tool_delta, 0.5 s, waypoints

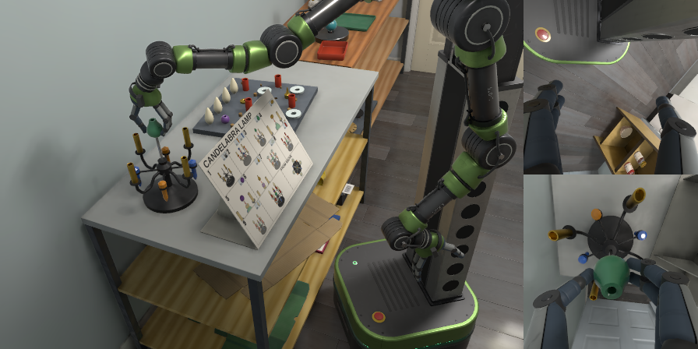R -378 770 1213, 1 100 0, 98 -1 -19, 43, tips 0 -31 145, 12 30 146, -12 30 146. L 464 1199 1002, 39 92 7, 91 -39 16, 126, tips 0 75 145, 12 -74 147, -12 -74 147. Base. Camera 1810, -5 62 78, 100 7 0

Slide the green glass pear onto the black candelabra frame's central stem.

R500500563500499500486t500509497i500492498m500493498 L500500500500500500500 B500500500
